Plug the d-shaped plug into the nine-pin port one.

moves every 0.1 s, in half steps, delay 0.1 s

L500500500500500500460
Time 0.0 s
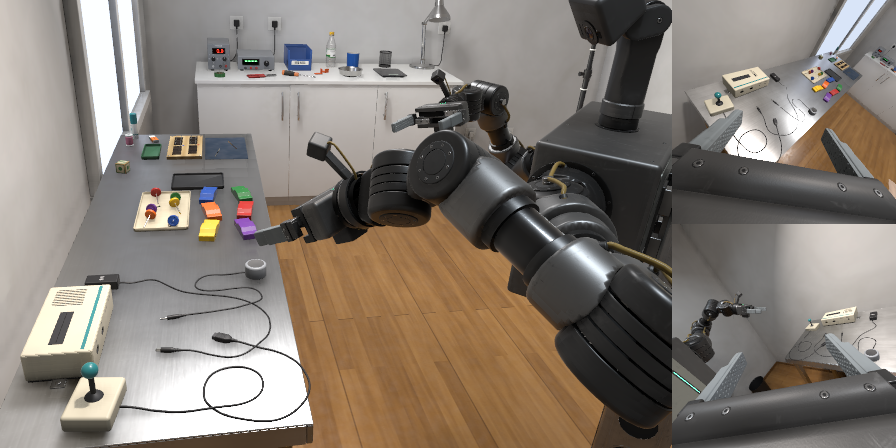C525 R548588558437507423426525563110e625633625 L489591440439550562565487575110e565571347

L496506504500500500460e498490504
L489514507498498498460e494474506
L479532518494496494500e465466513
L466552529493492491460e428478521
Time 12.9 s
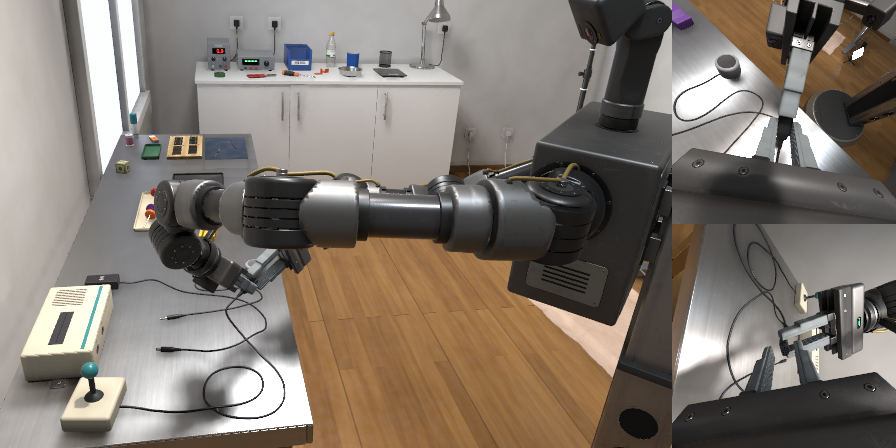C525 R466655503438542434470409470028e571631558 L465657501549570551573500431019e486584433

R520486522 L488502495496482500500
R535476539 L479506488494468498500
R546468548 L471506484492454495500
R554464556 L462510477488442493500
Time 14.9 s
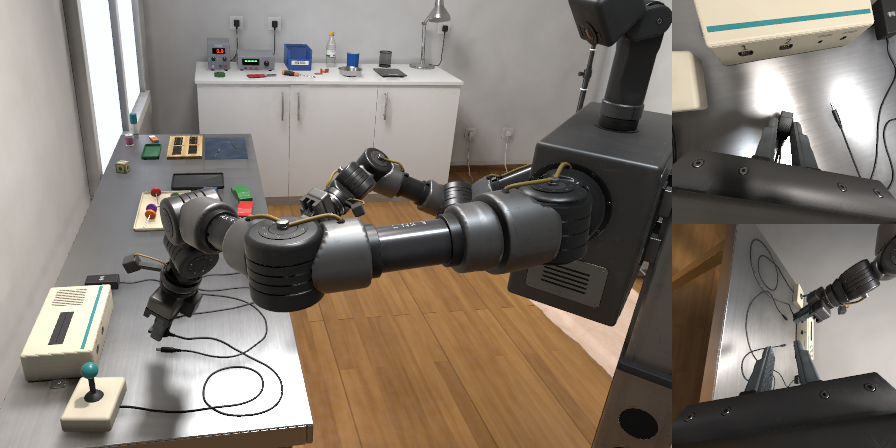C525 R482644519438543434470410470028e580641573 L426668474464592516521491597019e489594415

L464510469487444493500
L466508475490460495500
L465504481492472497500
L467502487496486500500
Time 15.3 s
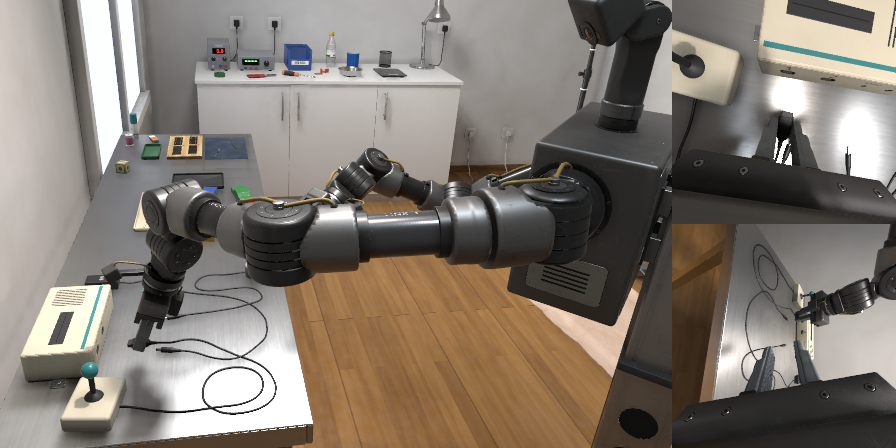C525 R482644520438543434470409470028e580641573 L419670468466594496486499599019e487594429

L472500494
L484500497
L494500500500500500500
hold
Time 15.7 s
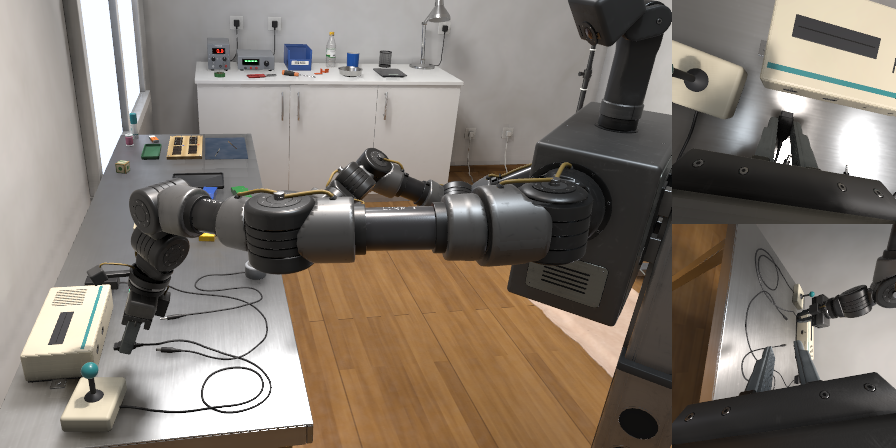C525 R482644519438543434470409470028e580641573 L414670466466594494481500598019e486594437

hold
hold
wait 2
L492500495500498500500
L485500491
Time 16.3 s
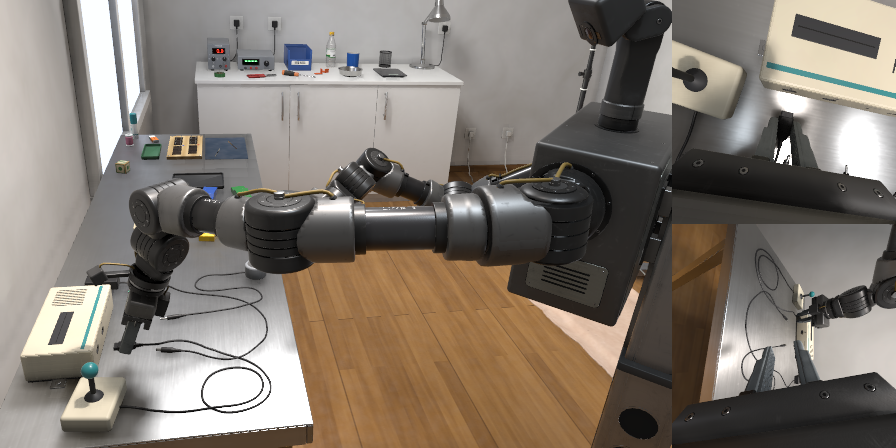C525 R482644519438543434470409470028e580641573 L414670467466594494481500598019e486594437

L479500492500498500500
L476498494
L480498496
L484498497
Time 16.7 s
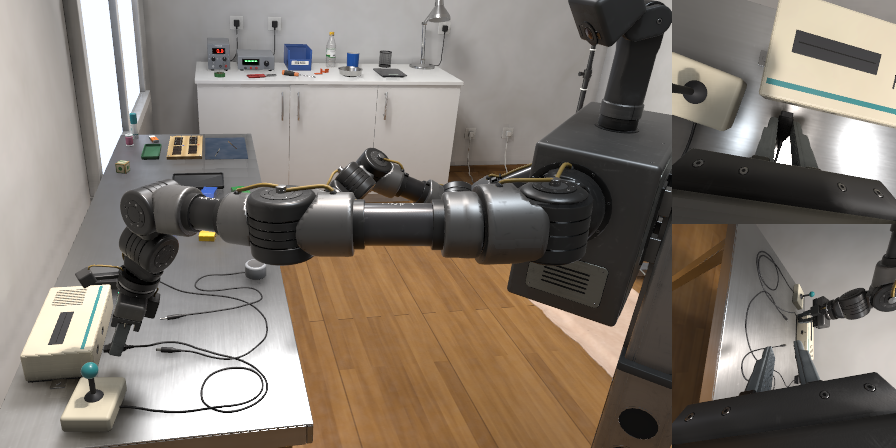C525 R482644519438543434470410470028e580641573 L409670465467594493480500598019e486594443

L486498497
L490500497
L492506495498498498500
L486500499500500500500
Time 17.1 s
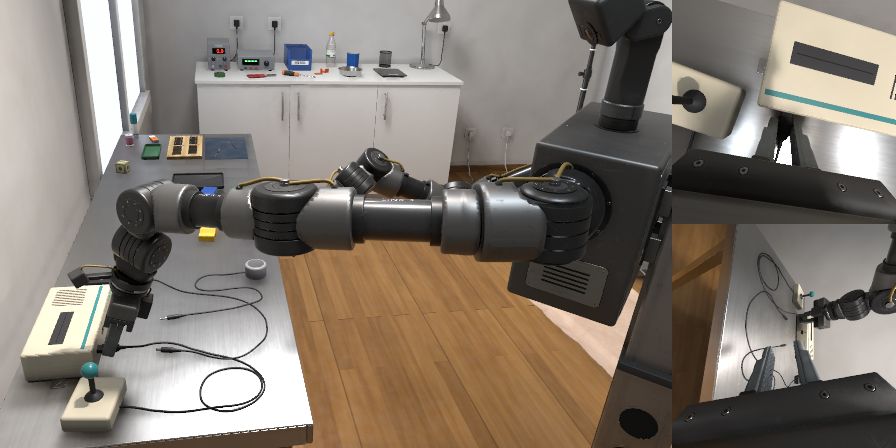C525 R482644519438543434470409470028e580641573 L407670464467594494480500598019e487594450

Re502498502 L478496500500500504500e509506543
L478498498500500502500e501494508
L478500494e502496506
L480500494
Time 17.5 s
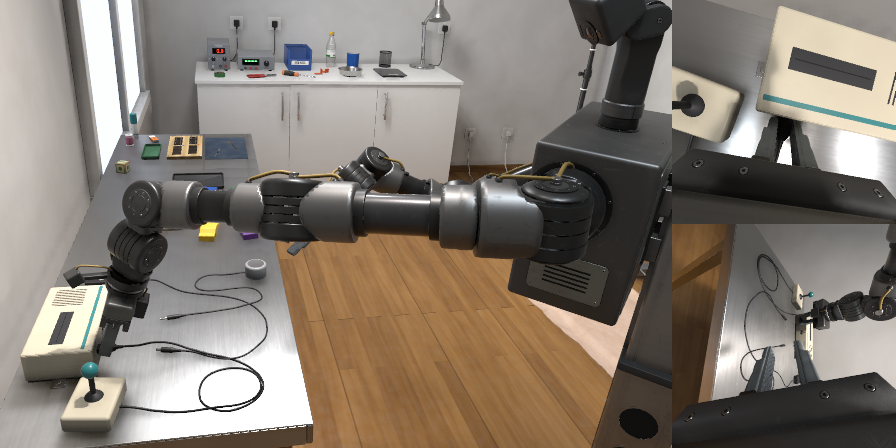C525 R482644519438542434470409470028e580640574 L405670464467594494480499598019e488595459

L480500494
L482502495498498504500
L490506493e495492484
L496502498e491476461
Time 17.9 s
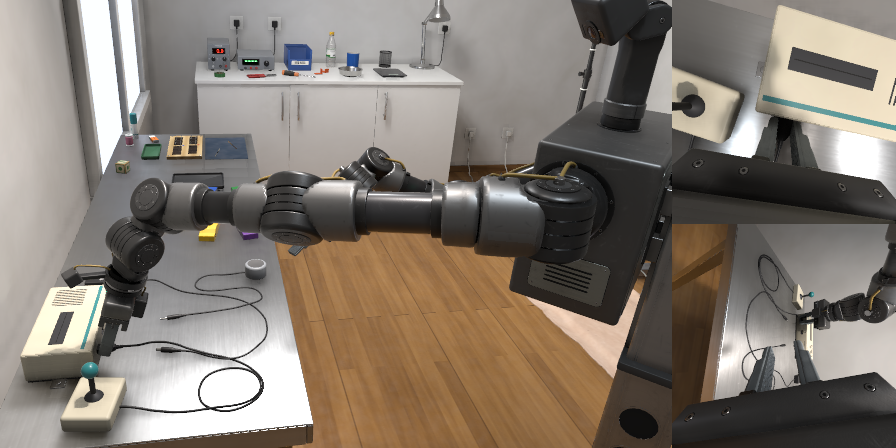C525 R483644520438542434470409470028e580640574 L405670464468595493480500598019e488596460

L502500500
L504500500
L506500500
hold
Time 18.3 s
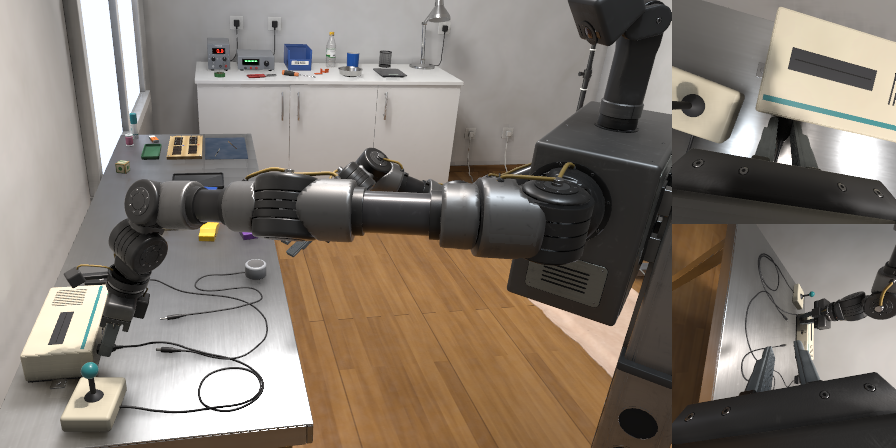C525 R482644519438543434470410470028e580640574 L405670464466594493480500598019e487591452

hold
hold
L504500500500500498523
L502500500
hold
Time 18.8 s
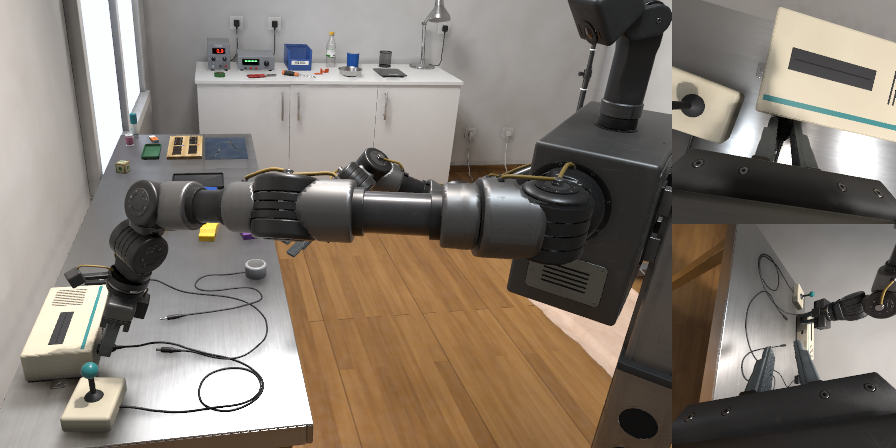C525 R482644519438543434470410470028e580640574 L405670464466594493480500598019e487591451

L502496500
L504488500
L512474503
L530452506
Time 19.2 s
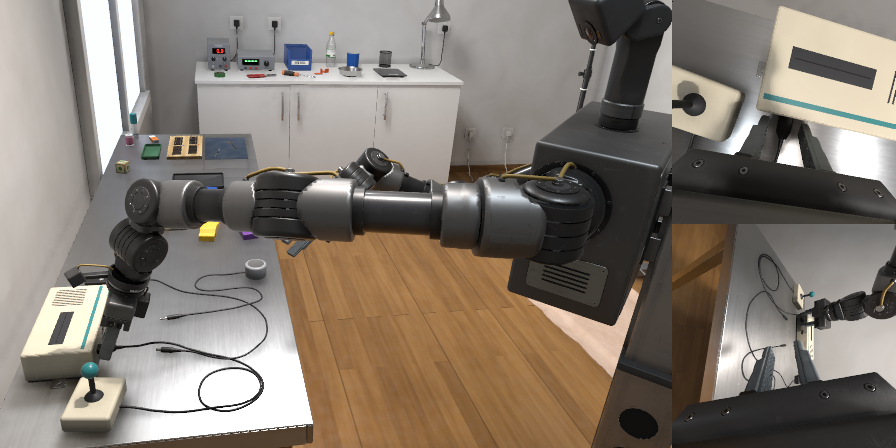C525 R482644519438543434470409470028e580640574 L406669464467594493480500598042e487591452

L549434510
L563430511
L569436513
L555454512
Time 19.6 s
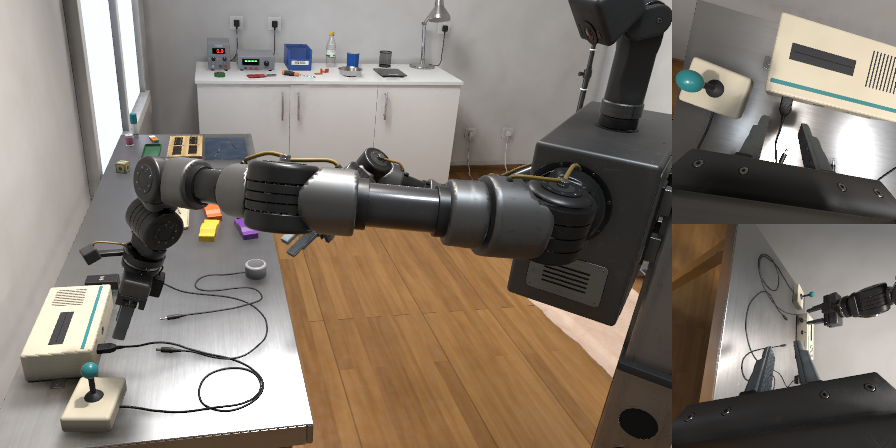C525 R482644519438542434470409470028e580640574 L414658466466594493480500598042e486580437

L533472509
L518490503
hold
hold
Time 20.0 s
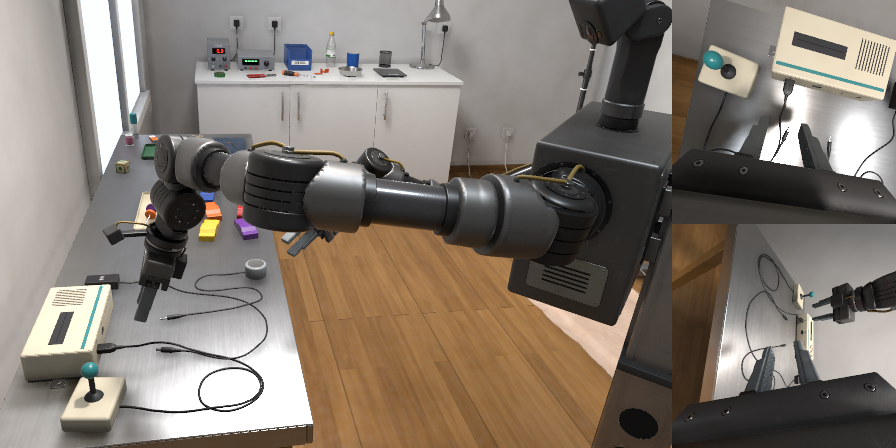C525 R482644520438542434470409470028e580640574 L422651468466594493480500598042e487575430

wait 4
L500498500
hold
hold
hold
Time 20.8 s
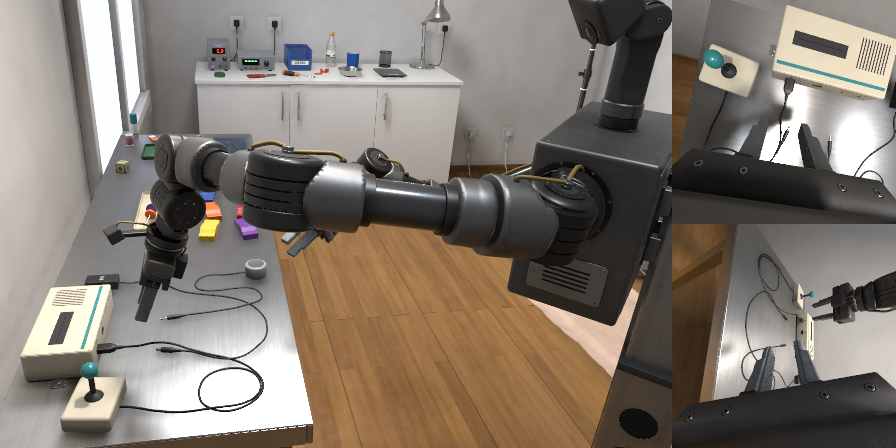C525 R482644519438543434470409470028e580640574 L422651468467594493480500598042e487575430

L500500500
hold
hold
hold
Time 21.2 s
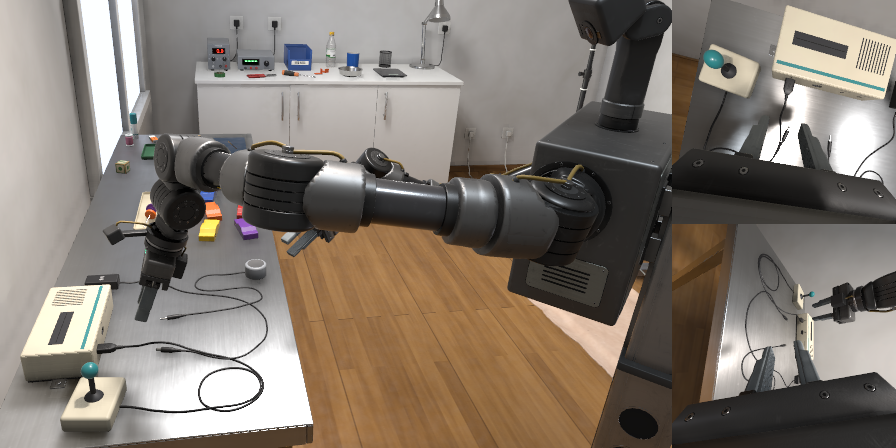C525 R482644519438543434470409470028e580640574 L422651468467594493480500598042e487575430

hold
hold
hold
hold
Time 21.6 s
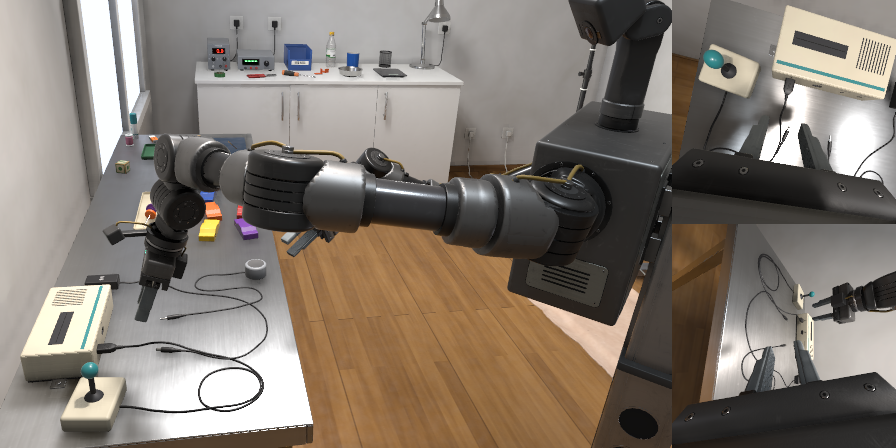C525 R482644519438543434470409470028e580640574 L422651468467594493480500598042e487575430

done
